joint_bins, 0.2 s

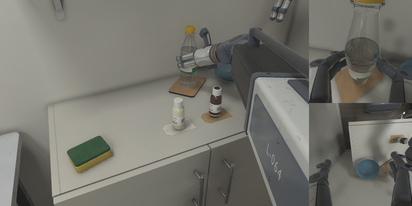R joints 18 109 207 0 -109 -108, 615 -351 277, 0 0 -100, 0 100 0, 126, tips 0 -75 146, 12 74 147, -12 74 147. L joints -31 81 218 -62 -40 164, 812 -123 110, 90 12 -42, 14 -99 0, 53, tips 0 37 145, 12 -33 146, -12 -34 146. Torso joints 607. Camera 116 268 458, 78 -28 -56, -37 -93 -5

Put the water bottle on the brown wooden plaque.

128 128 128 128 128 128 255 128 128 128 128 128 128 128 128 128 128 128 128 128 128 128 77 128 131 129 128 125 129 128 126 129 128
